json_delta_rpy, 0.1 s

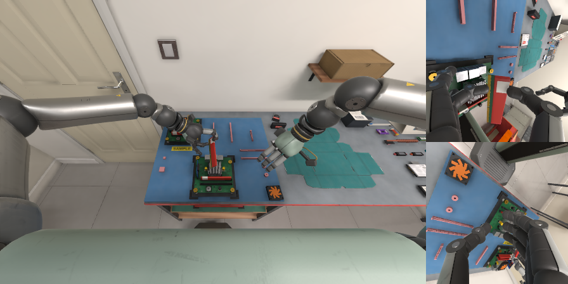R 380 -206 212, -15 42 -90, -59 69 42, 20, tips 0 -20 145, 23 18 146, 0 18 147, -23 18 146. L 501 7 168, 1 -70 -71, -1 -71 70, 28, tips 0 25 129, 23 -78 144, 0 -21 131, -23 -79 144. Base. Head 0 54. Camera 128 -1 692, 58 0 -81, 0 -100 0

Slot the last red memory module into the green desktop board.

{"right": {"position": {"x": 6.8, "y": 19.4, "z": 11.4}, "rotation": {"roll": 2.8, "pitch": 2.4, "yaw": -5.6}, "grip": 0.15}, "left": {"grip": 0.11}}
